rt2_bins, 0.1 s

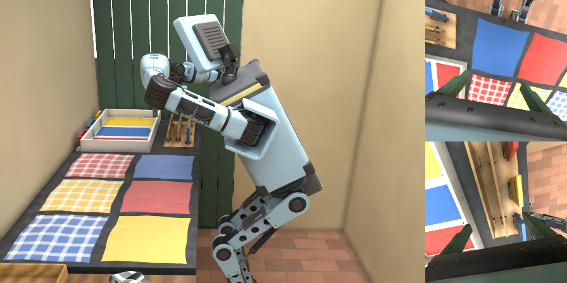R 384 -402 960, 1 0 -100, -100 -3 -1, 110. L 432 -31 1066, 0 0 -100, 0 100 0, 110. Base. Camera 210 1622 1569, -1 -93 -36, -100 0 3

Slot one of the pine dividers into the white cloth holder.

0 128 128 128 128 128 128 0 128 128 128 128 128 128 0 134 122 129
